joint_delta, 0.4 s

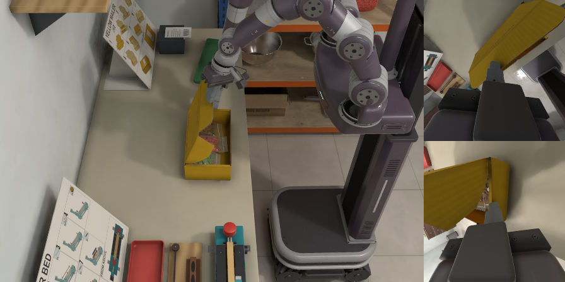R joints 4 67 -5 109 -83 -37 78, 494 -87 83, 25 58 -77, 14 -81 -56, 0. L joints -15 25 12 99 -7 29 -37, 511 86 277, 28 -1 -96, -81 -53 -23, 0. Torso joints 786. Base. Camera 532 1272 1344, -2 -68 -73, -100 2 0

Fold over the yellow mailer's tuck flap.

R497502500499500507501500 L495525547531458403428501 B500500500
